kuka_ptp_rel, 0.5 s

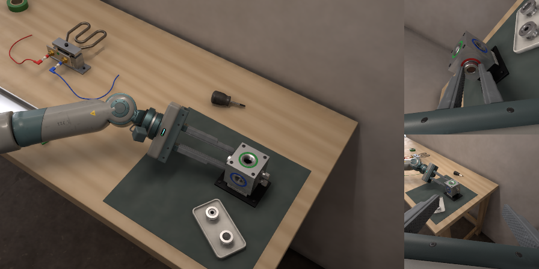R joints -14 58 63 111 -71 87 -25, 439 -562 335, 73 54 -43, 57 -82 -6, 128. L joints 48 13 -58 74 -77 36 -108, 695 -171 66, 20 -95 -25, -69 5 -72, 29. Torso joints 725. Camera 125 -377 906, 56 26 -78, 48 -87 5

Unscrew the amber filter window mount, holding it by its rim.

R: PTP_REL {A1 -0.02, A2 -0.01, A3 0.14, A4 0.23, A5 0.03, A6 0.03, A7 0.19}
L: PTP_REL {A1 10.01, A2 -8.06, A3 -2.86, A4 -25.31, A5 17.47, A6 26.10, A7 32.67}
L: GRIP(0.0)
